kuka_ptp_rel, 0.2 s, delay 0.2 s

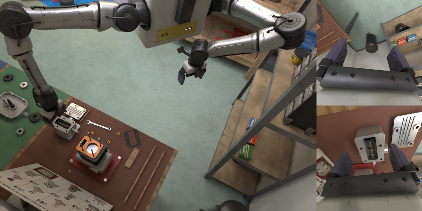R joints 38 104 -110 108 72 -19 -26, 96 -610 115, 0 0 -100, -64 77 0, 86. L joints 107 7 -116 138 -96 61 -52, 250 12 319, 0 0 -100, 0 100 0, 94. Torso joints 518. Base. Camera 774 -526 1164, -44 33 -84, 44 89 12

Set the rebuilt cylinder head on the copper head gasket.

R: PTP_REL {A1 0.03, A2 -0.03, A3 0.02, A4 0.03, A5 -0.09, A6 -0.04, A7 0.12}
L: PTP_REL {A1 0.03, A2 0.07, A3 -0.02, A4 0.00, A5 0.02, A6 0.01, A7 -0.08}
